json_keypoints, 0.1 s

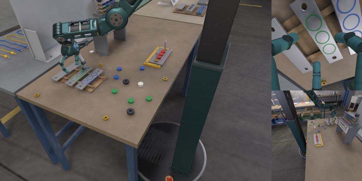R 537 135 869, -1 0 -100, -50 87 0, 79, tips 0 -48 153, 41 24 153, -41 24 153. Base. Camera -155 763 1442, 35 -68 -65, -89 -45 -2
{"arm": {"points": [538.1, 134.9, 988.8, 562.0, 92.2, 868.6, 512.6, 177.9, 869.0], "thumb": [0.0, -48.1, 152.6], "index": [41.5, 23.9, 152.7], "middle": [-41.0, 23.7, 152.7]}, "base": [0.0, 0.0, 0.000]}

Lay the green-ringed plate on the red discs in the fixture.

{"arm": {"points": [537.2, 134.9, 971.7, 562.3, 91.9, 851.7, 512.6, 178.3, 851.7], "thumb": [0.0, -48.7, 152.6], "index": [42.0, 23.7, 152.7], "middle": [-41.0, 23.4, 152.7]}}
